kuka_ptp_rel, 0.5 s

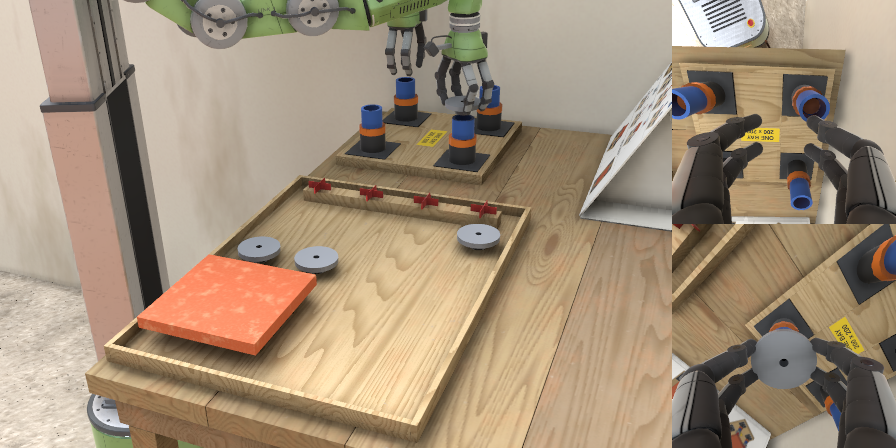R joints -17 53 26 23 135 127 28, 665 -16 954, 0 0 -100, -55 84 0, 57, tips 19 -36 146, 18 36 147, -18 36 147, -18 -37 146. L joints 0 3 79 34 114 155 4, 549 202 968, 1 0 -100, 35 94 0, 49, tips 18 32 146, 18 -33 146, -18 -33 146, -18 33 147. Torso joints 689. Base. Camera 550 -1644 1515, -9 88 -46, 100 7 -5

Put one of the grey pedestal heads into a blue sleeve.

R: PTP_REL {A1 0.07, A2 -0.21, A3 -2.69, A4 1.11, A5 1.79, A6 -2.90, A7 1.71}
R: GRIP(41.8)
R: SET_index({index_x 1.0, index_y 0.0, index_z 0.0})
R: SET_middle({middle_x 1.0, middle_y 0.0, middle_z 0.0})
R: SET_ring({ring_x 1.0, ring_y 0.0, ring_z 0.0})
L: GRIP(49.1)
